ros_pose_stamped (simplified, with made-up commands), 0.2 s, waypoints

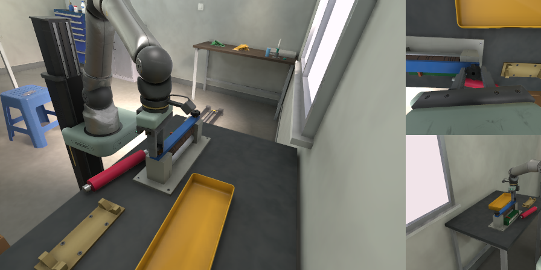R 479 -228 928, 0 0 -100, 13 -99 0, 35. Camera 738 -616 1270, -27 80 -53, 92 37 10
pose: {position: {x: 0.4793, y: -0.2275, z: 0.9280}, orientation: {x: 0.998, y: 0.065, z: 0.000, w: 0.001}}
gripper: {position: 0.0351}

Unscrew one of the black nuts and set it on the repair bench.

pose: {position: {x: 0.4796, y: -0.2280, z: 0.9280}, orientation: {x: 0.998, y: 0.071, z: 0.000, w: 0.001}}
gripper: {position: 0.0003}
